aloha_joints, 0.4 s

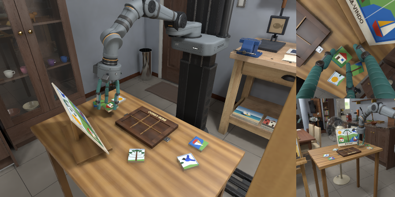R joints 3 -6 62 64 -16 49 87, 756 12 58, 20 -3 -98, 98 -7 21, 68. Torso joints 817. Base. Camera 1179 677 555, -62 -59 -52, -68 73 -1
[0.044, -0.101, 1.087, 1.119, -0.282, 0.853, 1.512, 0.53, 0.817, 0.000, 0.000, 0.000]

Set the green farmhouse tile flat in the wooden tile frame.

[-0.003, -0.151, 0.922, 1.484, -0.321, 0.687, 1.654, 0.49, 0.817, 0.000, 0.000, 0.000]
